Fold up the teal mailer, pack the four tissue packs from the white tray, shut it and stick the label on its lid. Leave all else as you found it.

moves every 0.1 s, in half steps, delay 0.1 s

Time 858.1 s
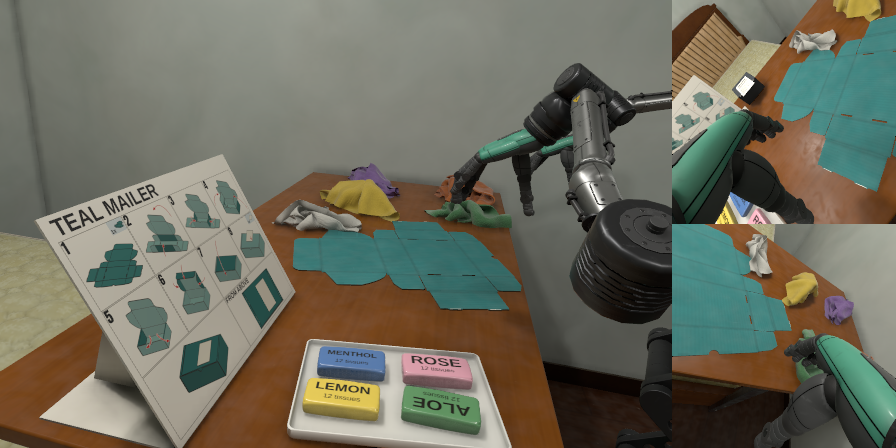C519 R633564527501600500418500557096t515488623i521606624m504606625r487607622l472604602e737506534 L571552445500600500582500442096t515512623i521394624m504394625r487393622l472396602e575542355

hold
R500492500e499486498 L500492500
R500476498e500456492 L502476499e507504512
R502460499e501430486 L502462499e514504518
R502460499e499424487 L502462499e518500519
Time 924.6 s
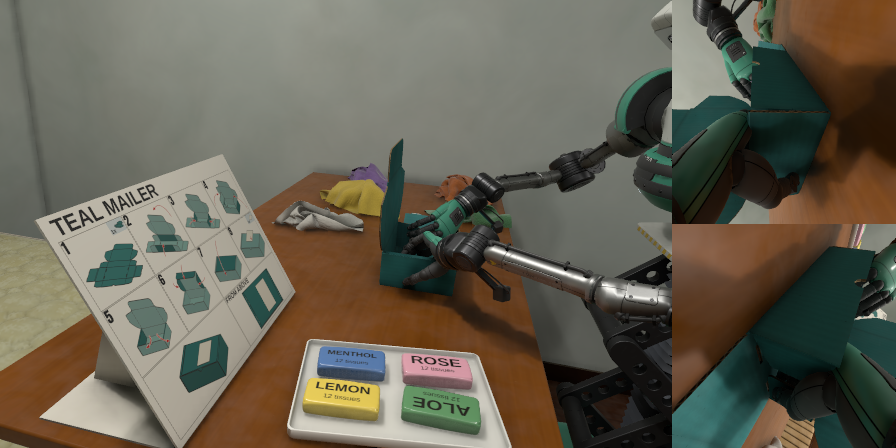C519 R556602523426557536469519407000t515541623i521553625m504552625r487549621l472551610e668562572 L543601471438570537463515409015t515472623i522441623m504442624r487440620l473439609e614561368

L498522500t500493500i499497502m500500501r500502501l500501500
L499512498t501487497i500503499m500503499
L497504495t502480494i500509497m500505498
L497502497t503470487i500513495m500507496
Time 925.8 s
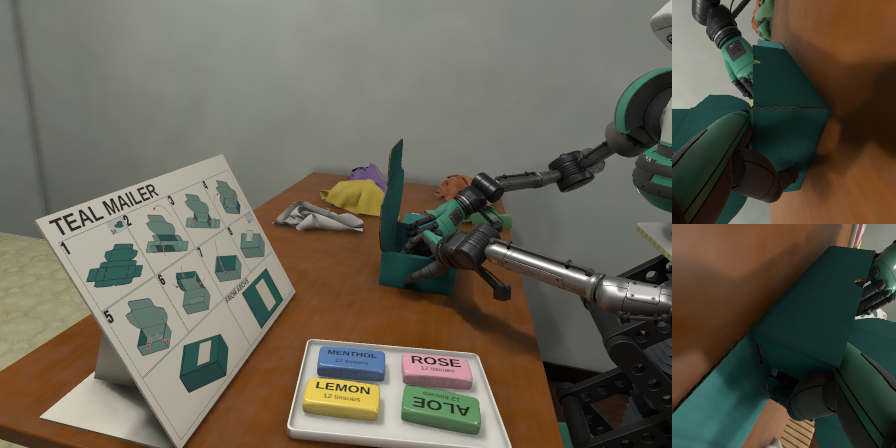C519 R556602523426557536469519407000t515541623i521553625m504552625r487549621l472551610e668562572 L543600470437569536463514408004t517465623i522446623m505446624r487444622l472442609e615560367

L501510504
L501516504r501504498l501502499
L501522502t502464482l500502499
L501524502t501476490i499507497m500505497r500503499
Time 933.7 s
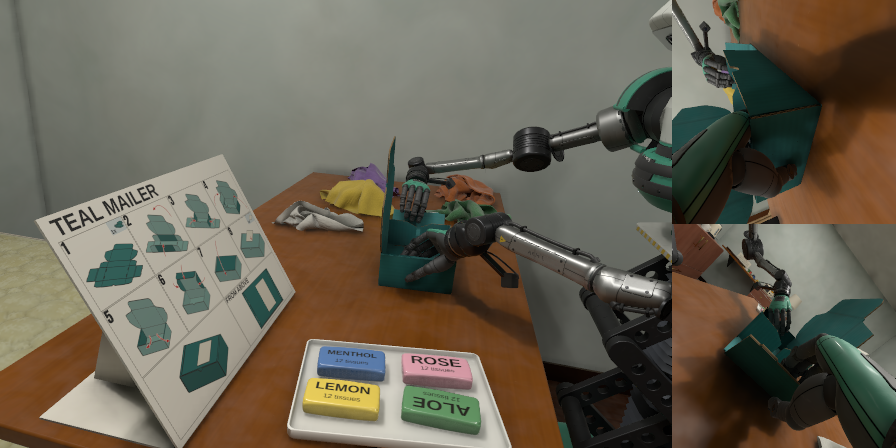C519 R559598553478581445498443418021t515529624i521565625m504565625r487565621l472567610e633547560 L543600469429568517469492405002t516461623i519442625m503444625r488447621l473445609e614560369

R495510478502502500500m500496500r500496500l500496500
R496496481504502499500t500506501i500495500m500495500r500496500l500494500
R500484484506502499500t500503500i500495500m500495500r500496500
R497474485508502500500t500504500e536504529
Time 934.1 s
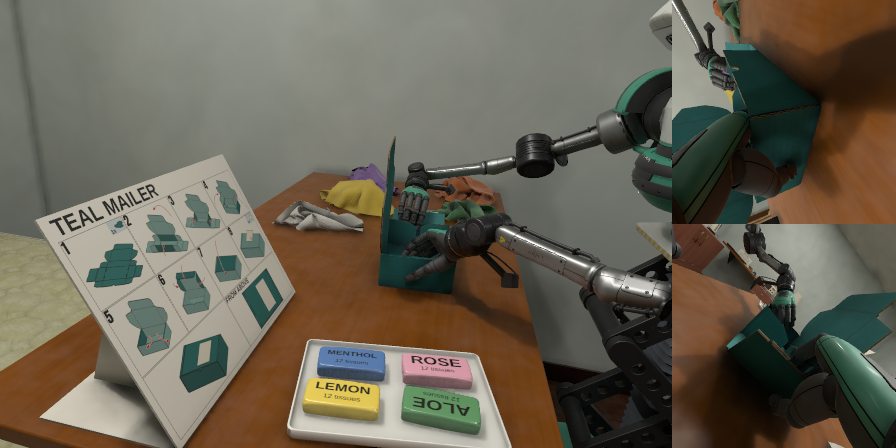C519 R558601548478581446498445417015t515531624i521561625m504561625r487561621l472562610e637551561 L543600469429568517469492405002t516461623i519442625m503444625r488447621l473445609e614560369

R498468483509502498500t500504498i500499499m500500499r500495500l500497500
R496464481511502498500t501514496i499495498m500499499 Lt499467482
R495462476513502499500t502522492i499492496m500497498
R495462470517502498500t503526489i499489495m500495497
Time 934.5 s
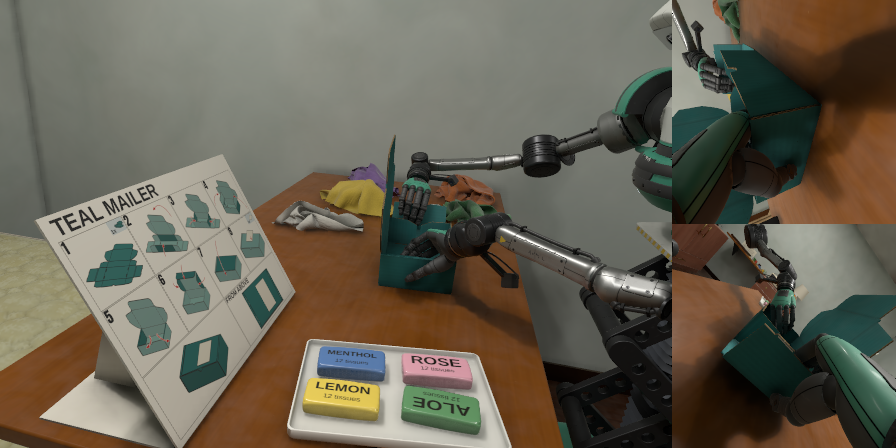C519 R558595545478585453496451413009t515534624i521557624m504558624r487556621l472558610e643552567 L543600469429568517469492405002t516461623i519442625m503444625r488447621l473445609e614560368

R493464461521504497500t503526488i500491496m500495498
R492468459526504496500t503522490l500499500
R492470457526504496500t502520491i500490496r500499500
R491472453526504496500t501513495i499493497l500498499
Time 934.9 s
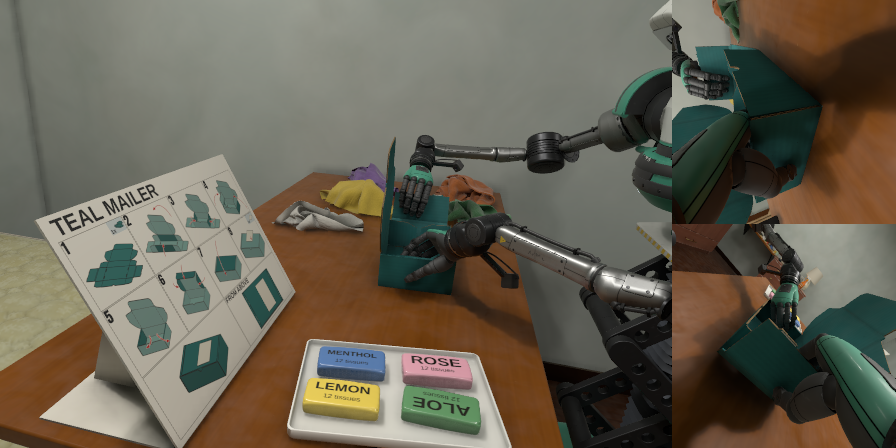C519 R557588538479592467493465407000t516541622i521554623m504555623r487555621l472557610e647549571 L543600469429568517469492405003t516461623i519442625m503445625r488447621l473445609e614560368

R490476448525504498500t500503499i500498500m500500499r500499500l500499500
R491474454517504498500t500501500i499500500r500500499l500501500
R496456485496500501500t500500499i500501500m500501500r500501500
R502440517479496503500t500502499i500500499m500499500r500501500 Lt498467482
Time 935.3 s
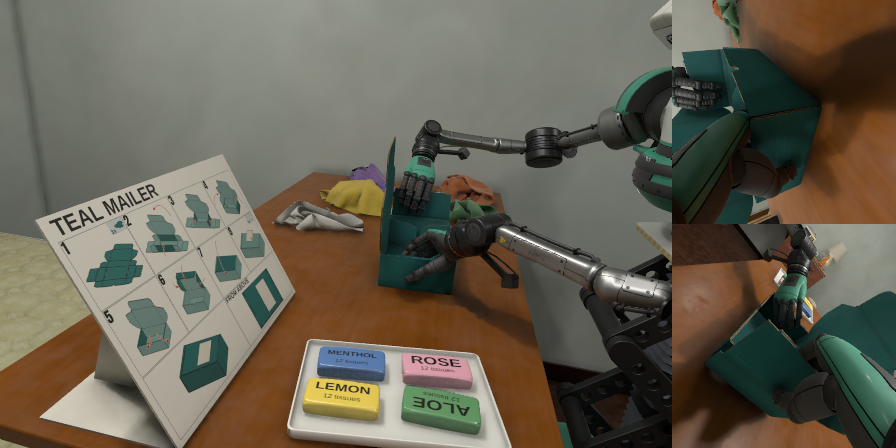C519 R555582529480597484489482402001t515539623i521554624m504555622r487555621l472558610e645546572 L543600469429568517469492405002t516461623i519442625m503445625r488447621l473445609e614560368

R506440543470496505500t500502499i500501500m500501500
R508452553468496505500t500499499i500504500m500504500r500504500l500503500
R507468564470496505500t500492500i500511501m500510501r500512500l500509500e503494505 Lm502509496r500502499
R507490572471496507500t500493501i500507501m500506502r500509500l500509500e498496501
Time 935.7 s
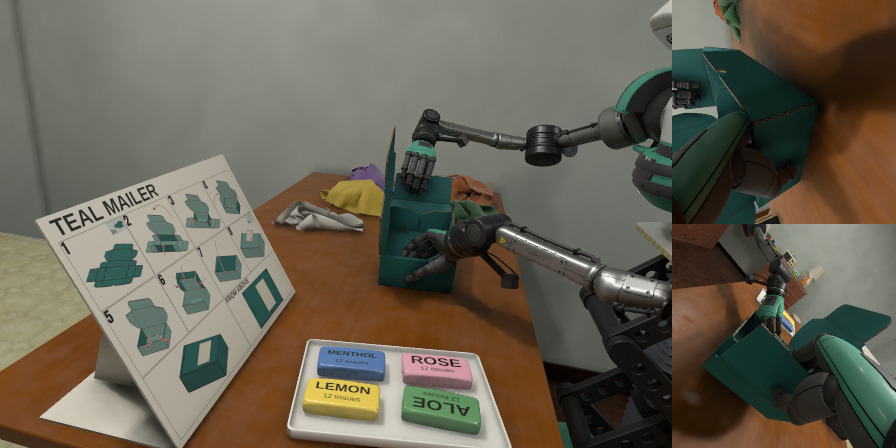C519 R556571535479592466493464407004t515537622i520556623m504556623r487556621l472559610e646545573 L543600469429568518469492405002t516461624i519442625m503445625r488449620l473445609e614560368

R507524590473498510500t500489502i501509502m500509502r500510500l500509500e491502494
R508556595475498510500t500493501l500506499e476504482
R506570576482500508500t500492501i500507501m500508501r500507500l500507499
R504572550486500505500t500498500i500502500m500502500r500501500l500501500
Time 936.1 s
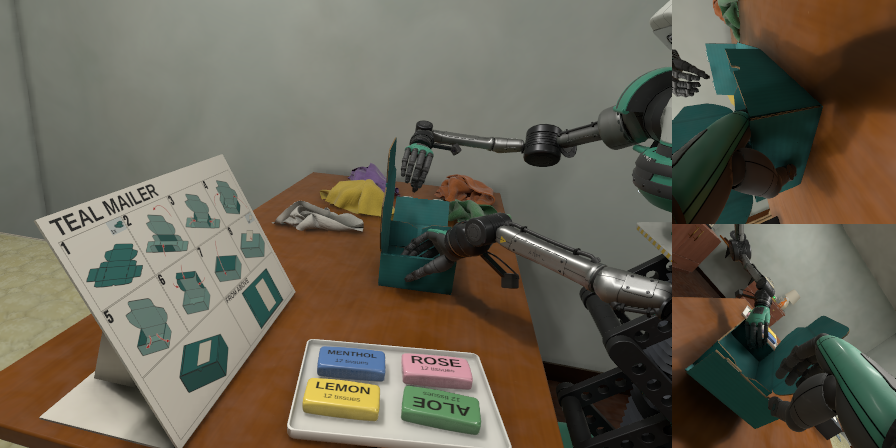C519 R557574552474581448498446416026t515527624i521567625m504567625r487569621l472570610e644545571 L543600469429568518469492405003t515461623i520442625m505444626r487446621l473445609e614560369

R501570515493498504500t500496500i500504500m500504500r500503500l500504500
R496568474496498501500t500497500
R490550448496498501500
R487522443492498500500
